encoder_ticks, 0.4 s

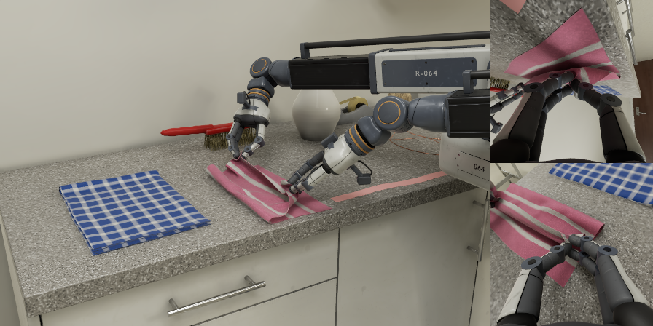R joints 69 83 204 46 -100 -13, 412 -630 954, 57 49 -66, 59 -80 -8, 0, tips 0 -7 146, 12 4 148, -12 1 145. L joints -62 81 71 -20 -35 -58, 407 -392 956, 52 -55 -66, 68 73 -7, 0, tips 0 8 146, 12 -5 147, -12 -5 147. Torso joints 684. Camera 978 480 1390, -43 -83 -35, -88 47 -3
2834,2991,204,2573,915,1905,0,0,-7,146,12,4,148,-12,1,145,1346,2972,71,1822,1649,1390,0,0,8,146,12,-5,147,-12,-5,147,684

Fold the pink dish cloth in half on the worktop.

2869,2973,188,2581,922,1845,0,0,0,142,12,-4,144,-12,-1,144,1323,2948,60,1783,1678,1433,0,0,-1,142,12,2,144,-12,2,144,684
